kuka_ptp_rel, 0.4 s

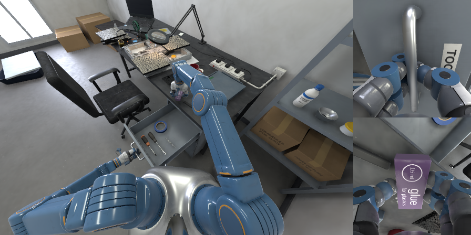R joints -19 79 3 34 -25 69 -52, 648 47 313, 11 1 -99, 18 98 3, 35, tips 0 -31 115, 15 27 117, -15 27 117. L joints 108 89 41 96 6 44 31, 291 312 84, 68 -69 -24, 17 -17 97, 0, tips 0 8 114, 15 -6 118, -15 -6 119. Torso joints 72. Camera 52 7 901, 56 5 -83, 9 -100 0

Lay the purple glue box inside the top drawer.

R: PTP_REL {A1 -3.49, A2 -9.72, A3 -1.93, A4 21.01, A5 -0.09, A6 -9.58, A7 12.04}
R: GRIP(20.6)
